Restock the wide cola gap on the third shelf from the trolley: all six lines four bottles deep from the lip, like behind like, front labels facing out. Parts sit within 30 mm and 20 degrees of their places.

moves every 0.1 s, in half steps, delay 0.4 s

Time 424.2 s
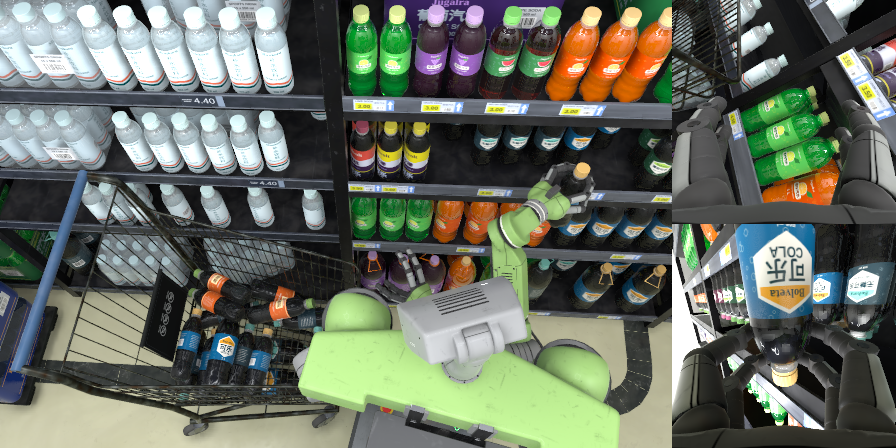C562 R632796434571516569430501571054t519463646i518533646m482519645r482480646e590836332 L517884413435503576530409530126t518573647i518427647m482427646r482573646e491863332

R559490497506438500500 L441476517526458466500
R554508500507440498500 L441478517528460466500
R548516507507446498500 L441480517530460467500
R543518516509454498500 L442482515529460469500
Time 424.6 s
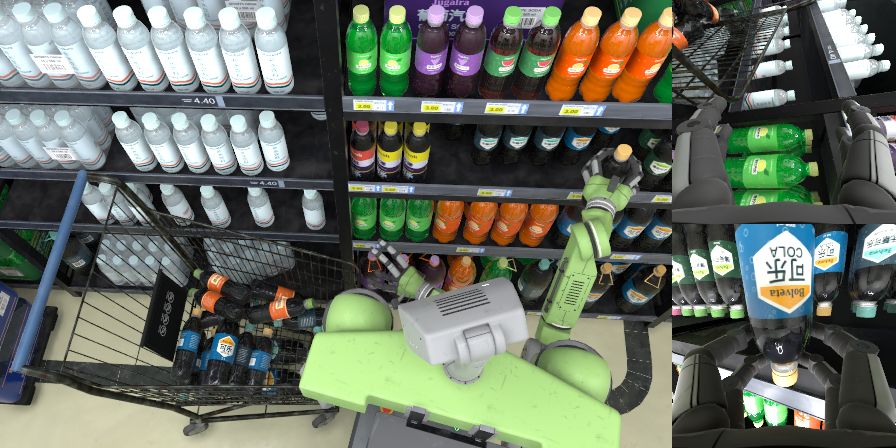C562 R648786436542515590409499542054t519463646i518533646m482519645r482480646e599832330 L507880416419510558502402519126t518573647i518427647m482427646r482573646e495864334

R529510537507470498500 L442484513529460469500
R514502562504488499500 L441486513531460469500
R501494579 L439488512531460469500
R498496584m501459477 L439490510533462470500
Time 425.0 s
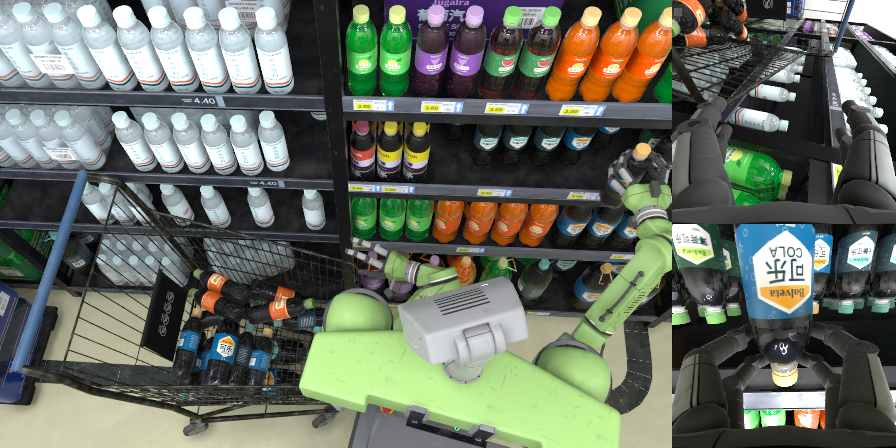C562 R659788438499510600400500499054t519463646i518533646m482519645r482480646e617830333 L493875420409523533473404492126t518573647i518427647m482427646r482573646e500863340

R497506578 L440490508533462472500
R500520570 L442490507533460472500
R501532565 L443492505532460473500
R502536561 L443494503534460474500
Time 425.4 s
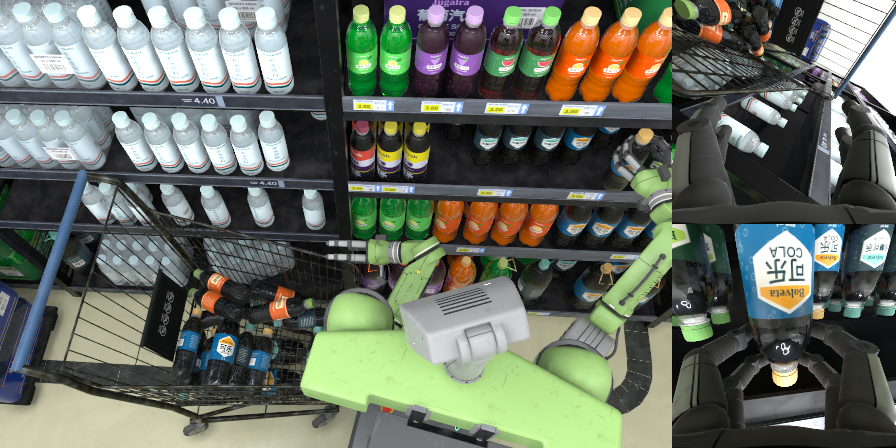C562 R662789451494508599400501494054t519463646i518533646m482519645r482480646e622827340 L482874422408536516461415466126t518573647i518427647m482427646r482573646e502862344

R498534551 L442498501532460473500
R496528538 L442498499535460472500
R494522523 L445498497534462474500
R496518514e507530521 L446498494534462474500e479468509
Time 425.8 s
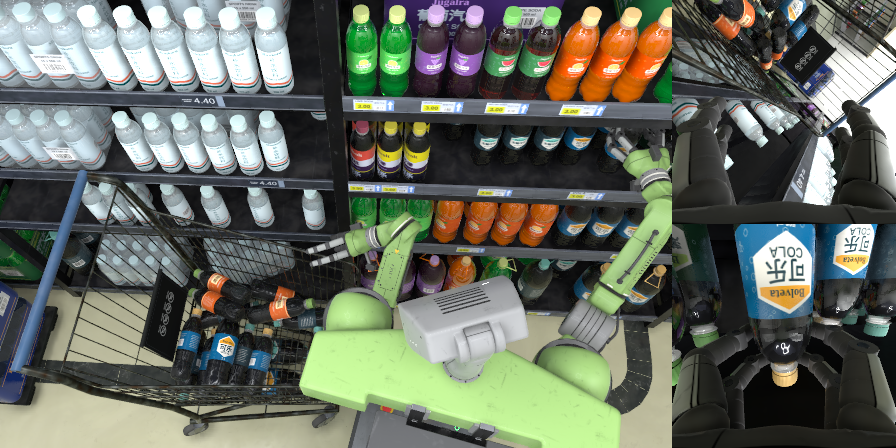C562 R663795468494508599400500494054t519463646i518533646m482519645r482480646e625825350 L469873423416554499461438432126t518573647i518427647m482427646r482573646e501859352

R498510506e508530517 L446498492532460473500e478462506
L446498492532460473500e477470508
L449500490532460475500
L451500489533458476500
